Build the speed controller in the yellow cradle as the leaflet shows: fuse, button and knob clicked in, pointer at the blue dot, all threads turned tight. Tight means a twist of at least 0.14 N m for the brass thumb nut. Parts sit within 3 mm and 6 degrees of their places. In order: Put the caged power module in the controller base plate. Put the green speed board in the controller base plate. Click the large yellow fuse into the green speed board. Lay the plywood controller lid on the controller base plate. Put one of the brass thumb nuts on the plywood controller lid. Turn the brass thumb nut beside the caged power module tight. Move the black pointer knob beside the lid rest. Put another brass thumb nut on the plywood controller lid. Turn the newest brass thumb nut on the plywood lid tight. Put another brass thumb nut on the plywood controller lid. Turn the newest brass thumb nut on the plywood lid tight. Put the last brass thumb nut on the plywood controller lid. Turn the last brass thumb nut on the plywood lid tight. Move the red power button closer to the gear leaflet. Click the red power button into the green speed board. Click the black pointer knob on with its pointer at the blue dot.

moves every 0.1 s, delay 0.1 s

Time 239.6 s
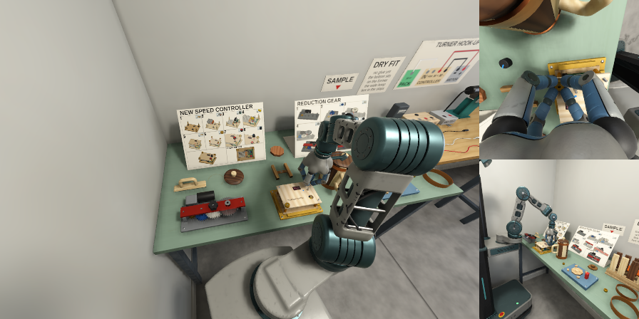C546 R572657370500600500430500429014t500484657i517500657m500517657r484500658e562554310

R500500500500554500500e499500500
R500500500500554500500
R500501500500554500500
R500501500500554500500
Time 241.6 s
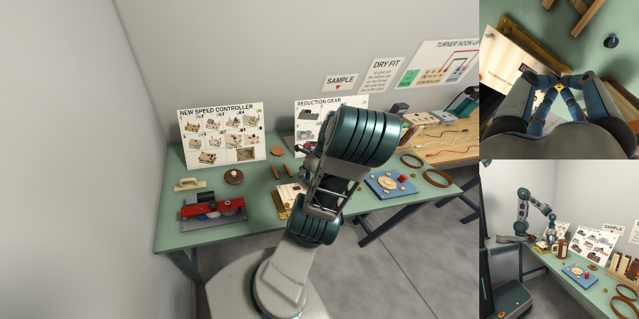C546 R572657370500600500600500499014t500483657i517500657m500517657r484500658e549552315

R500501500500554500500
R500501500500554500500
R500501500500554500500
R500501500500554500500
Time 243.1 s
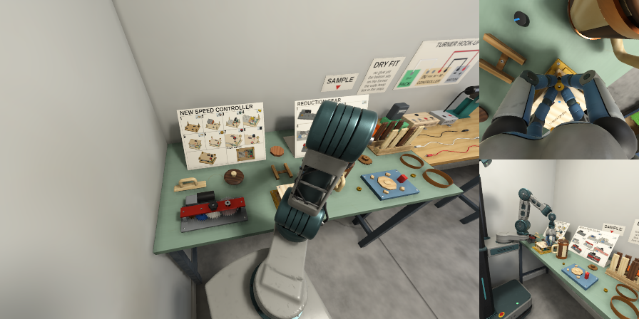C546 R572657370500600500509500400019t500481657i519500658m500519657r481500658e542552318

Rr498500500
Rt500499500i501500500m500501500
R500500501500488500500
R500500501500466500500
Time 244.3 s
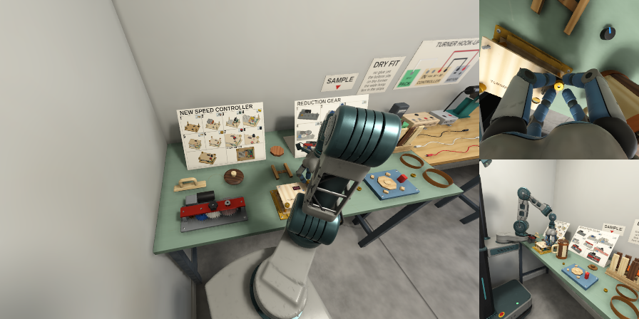C546 R572657370500600500600500504025t500478657i522500658m500522657r478500658e549552314

R500500500500445500500
R500500500500445500500
R500500500500446500500
R500500500500446500500
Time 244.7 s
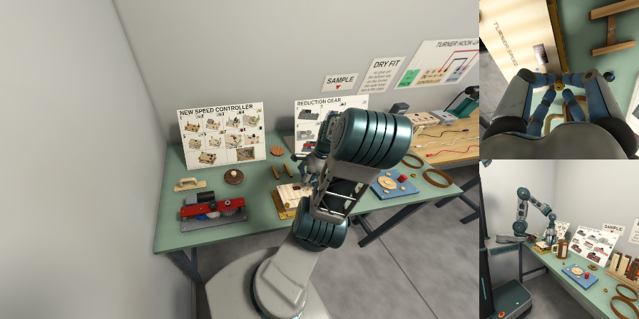C546 R572657370500600500566499575025t500478657i522500658m500522657r478500658e552552313

R500500500500446500500e512501497
R500500500500445500500
R500500499500445500500
R500500500500446500500
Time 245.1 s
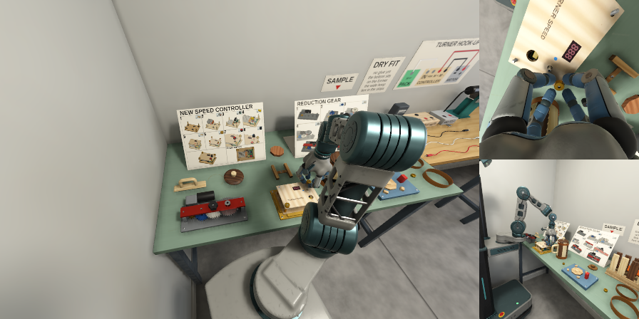C546 R572657370500600501492499600025t500478657i522500658m500522657r478500658e556553311

R500500501500446500500
R500500500500446500500
R500500500500445500500
R500500500500445500500
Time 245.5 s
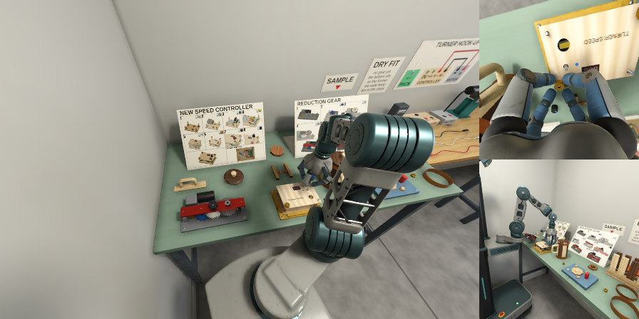C546 R572657370500600500423499564025t500478657i522500658m500522657r478500658e559553311

R500500500500446500500
R500500500500446500500
R499500500500457500500
R500500500501479500500
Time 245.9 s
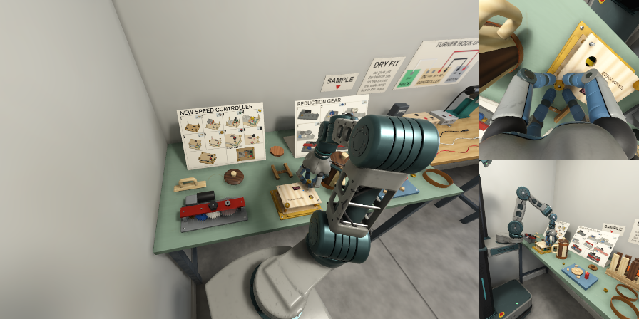C546 R572657370499600500400499491025t500478657i522500658m500522657r478500658e561553310

hold
R500500500500500500500
hold
hold
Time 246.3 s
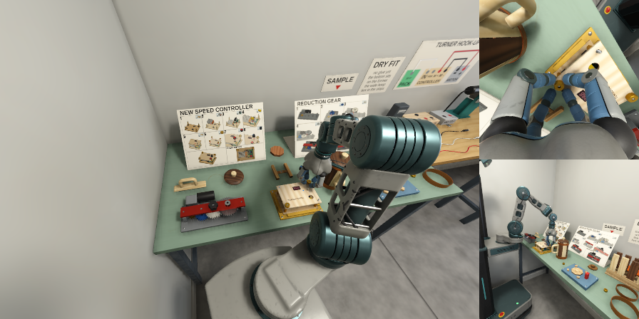C546 R572657370499600500402499480025t500478657i522500658m500522657r478500658e561554310

Rt500504500i495500500m500496500r505500500
hold
Rt500504500i495500500m500496500r505500500
Rt500504500m500495500r505500500
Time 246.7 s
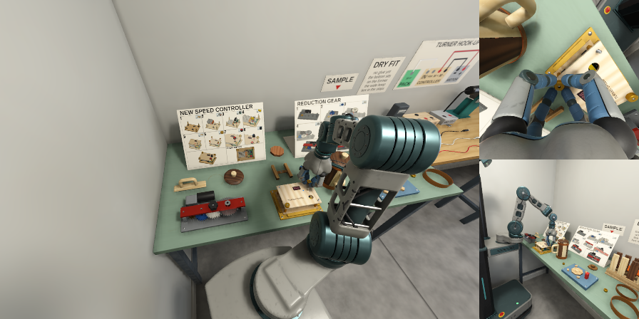C546 R572657370499600500402499480019t500481657i519500658m500519657r482500658e561554310

Rt500499500i500500499m500495500r501500499
Rt500502499i495500497m500497498r505500497
Rt500505497i490500495m500493495r509500495
Rt500509496i486500494m500489494r513500494
R500499500500512500500t500508496m500489494
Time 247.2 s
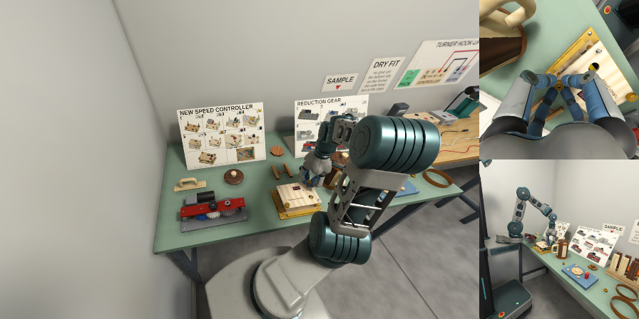C546 R572657370499600500402499481016t500482657i518500657m500517657r483500657e561554310

R500499500500533500500t500507497
R500500500500549500500r512500494
R500500500500555500500e497500500
R500500500500555500500
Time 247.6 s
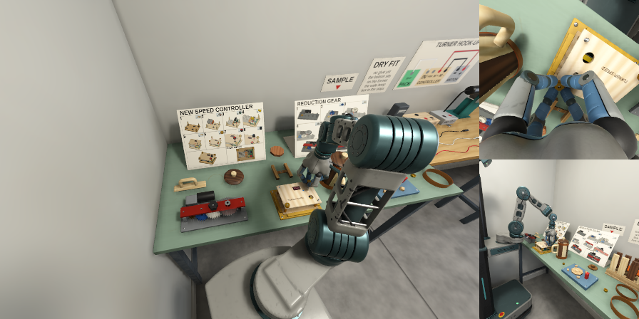C546 R572657370499600501402499522015t500483657i517500657m500517657r484500657e560553310

R500500500500555500500
R500500500499555500500
R500500500499555500500
R500500500500556500500
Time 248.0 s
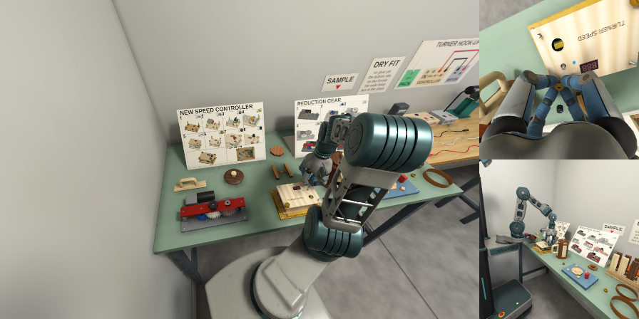C546 R572657370500600501448500586015t500483657i517500657m500517657r484500657e558553311

R500500500500556500500
R499500500500555500500e496499502
R499500500500555500500
R500500500500555500500
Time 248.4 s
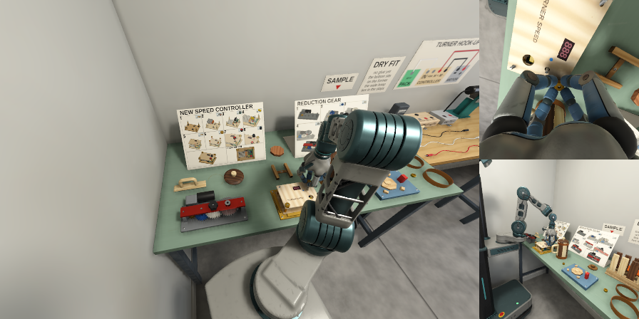C546 R572657370500600500527500596015t500483657i517500657m500517657r484500657e555552312

R500500500500555501500
R500500500500555500500
R500500500500555500500
R500500500500555500500
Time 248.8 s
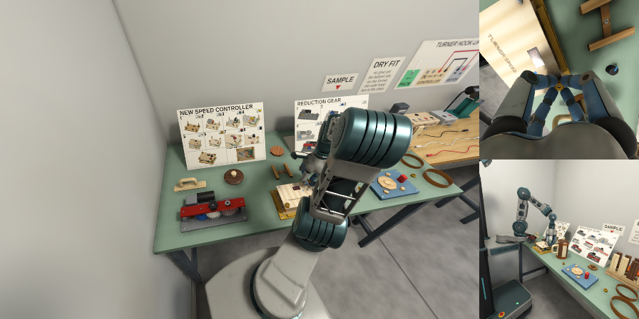C546 R572657370500600500588500547015t500483657i517500657m500517657r484500657e552552314

R500500500500555500500
R500500500500555500500
R500500500500555500500e492500503
R500500500500555500500
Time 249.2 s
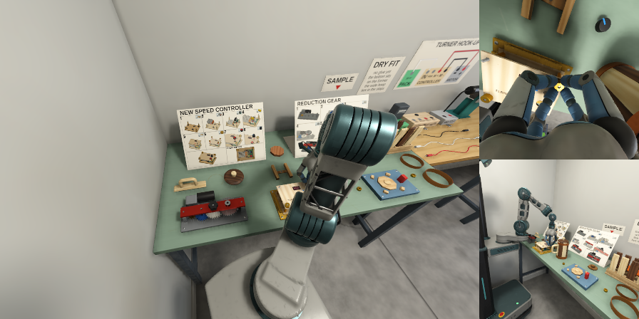C546 R572657370500600500595500469015t500483657i517500657m500517657r484500657e547552316

R500500500500555500500
R500500500500556500500
R500500500500556500500
R500500500499543500500
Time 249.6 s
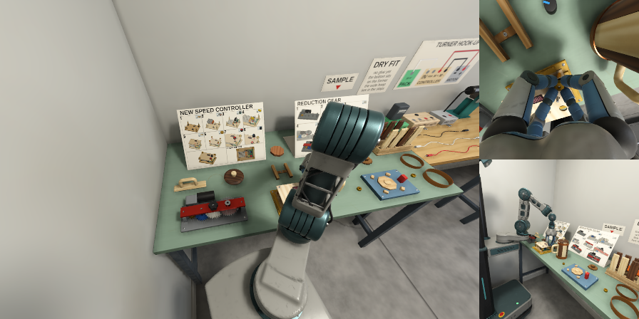C546 R572657370499600500542501409015t500483657i517500657m500517656r484500657e544552317

R500500500499521499500
hold
R500500500500500500500
hold
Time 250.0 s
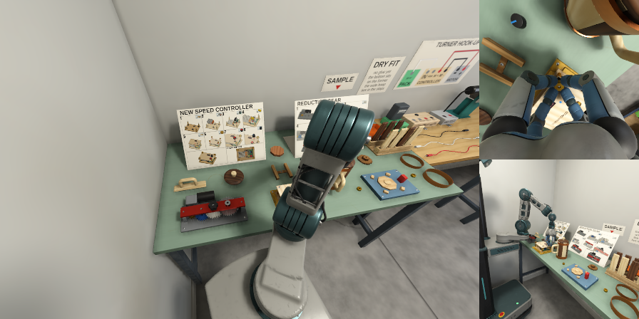C546 R572657370500600500504500400015t500483657i517500657m500517657r484500657e541552319

hold
Rt500503498i494500497m500495498r506500497
Rt500499500i501500500m500499500r501500500
Rt500498500i502500500m500502500r498500500
Rt500497500i503500500m500503500r496500500
hold
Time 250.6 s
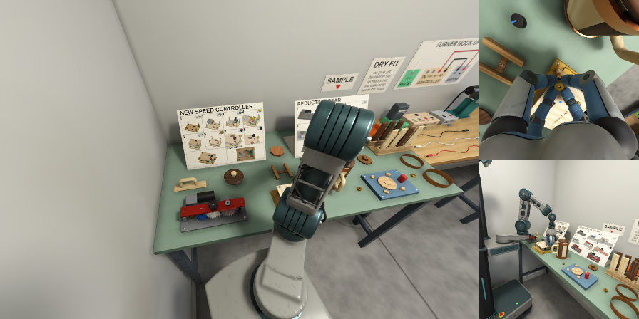C546 R572657370500600500505500400018t500481657i519500658m500518657r483500658e541552319

Rr498500500
hold
hold
R500499500500488500500e505500496
R500499500500466500500
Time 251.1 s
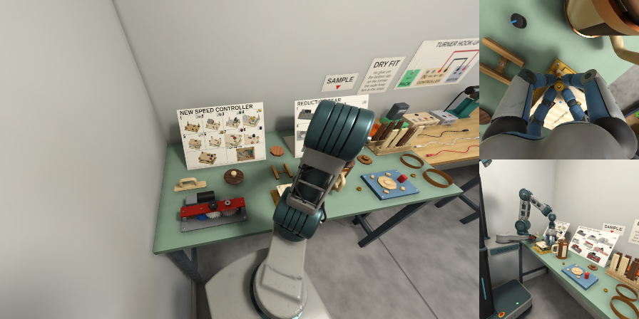C546 R572657370500600500505500400022t500479657i521500658m500520657r480500657e541552319

R501499500500450500500i501500500m500501500r498500500
R500499500501445500500t500499500
R500500500501444500500i501500500
R500500499500444500500t500499501m500501501
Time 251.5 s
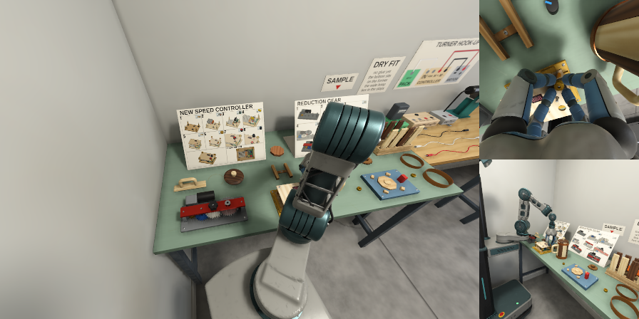C546 R572657370500600500562500422023t500479657i521500658m500521657r479500657e545552316

R500500500500444500500
R500500501500444500500m500501500e513500495
R500500500500444500500
R501500500500444500500
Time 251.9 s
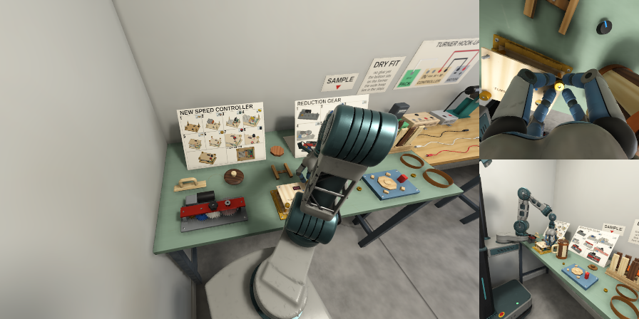C546 R572657370500600500600500493025t500478658i522500658m500522658r478500657e549552314

R500500500500444500500
R500500500500444500500
R500500500500444500500
R500500500500444500500
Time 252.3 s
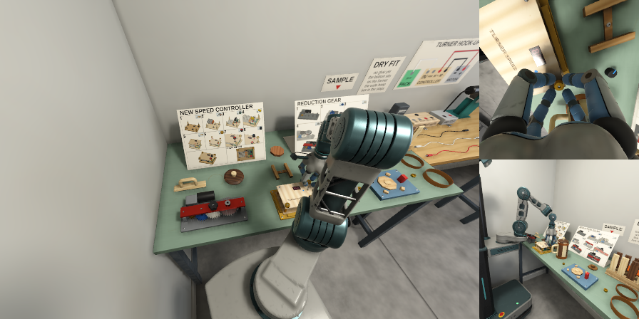C546 R572657370500600500573500568025t500478658i522500658m500522657r478500657e553552313

R500499500500444500500
R500500500500444500500
R500500500500444500500
R500500500500444500500
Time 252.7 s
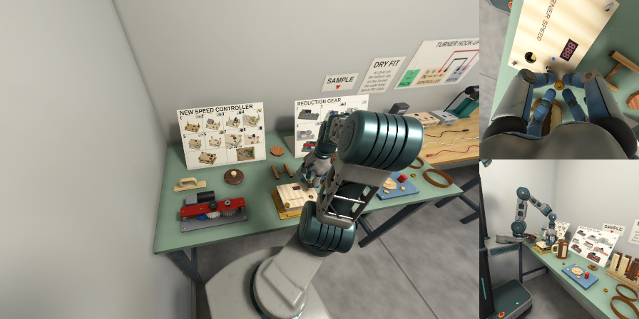C546 R572657370500600501499499600025t500478658i522500658m500522657r478500657e556553312

R500500500500444500500
R499500500500444500500e509501497
R499500500500444500500
R500500499500444500500
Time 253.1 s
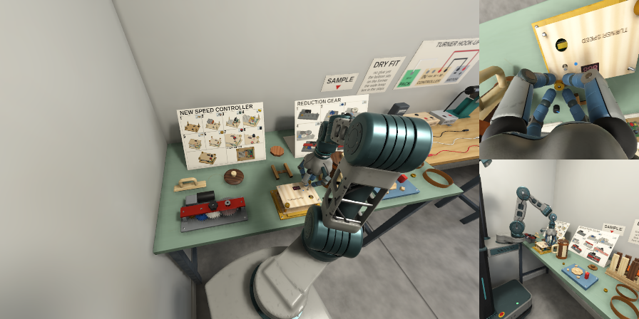C546 R572657370500600500426500567025t500478658i522500658m500522657r478500657e559553311

R500500500500444500500
R500500500500444500500
R500500500501456500500
R500499500501478500500
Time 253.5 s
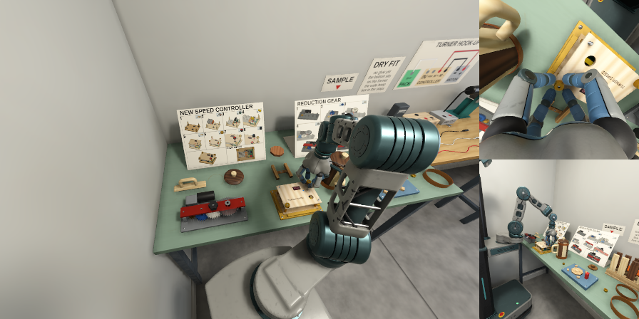C546 R572657370499600500400499491025t500478658i522500658m500522657r478500657e561554310

hold
hold
hold
Rt500506500i495500500m500496500r505500500
hold
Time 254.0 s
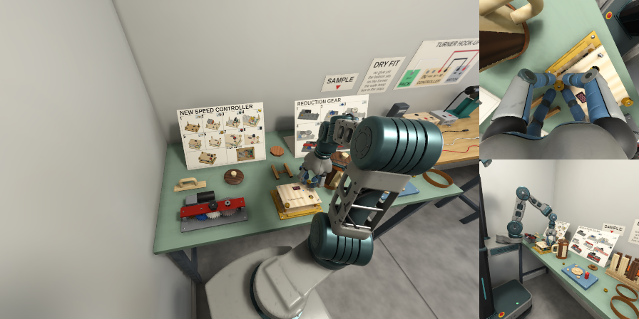C546 R572657370499600500404500472025t500478658i522500658m500522657r478500657e562554310

Rt500506500i494500500m500496500r505500500
Rt500501499i494500500m500496500r501500500
Rt500503499i497500499m500498500r503500499
Rt500506497i493500496m500494497r508500496
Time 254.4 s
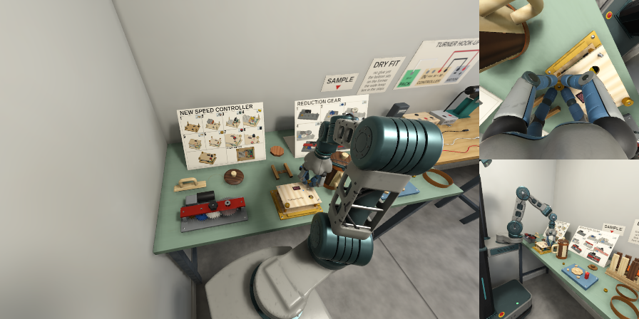C546 R572657370499600500404500472017t500482658i517500659m500518658r481500658e562554310

Rt500508497i491500495m500492496r511500495
Ri491500495r510500495
R500500500500512500500
R499501500500534500500
R499501500500550500500t500507497m500492496
R500501500500556500500t500508496i489500495m500490495r511500495
